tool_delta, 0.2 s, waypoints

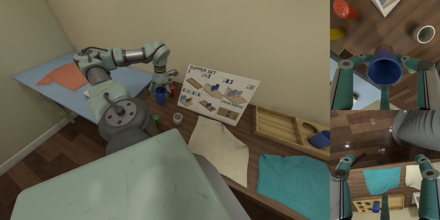R 429 320 -127, 0 100 0, -42 0 91, 142, tips 0 -82 147, 71 41 147, -71 41 147. L -25 446 506, 0 100 0, 76 0 -65, 62, tips 0 38 146, 34 -20 146, -35 -20 146. Base. Head 65 50. Camera 598, 0 77 64, 100 0 0

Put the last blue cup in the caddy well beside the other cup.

R500500500500500500500 L490517480500500500486t500479493i473516489m527516489 B499501500
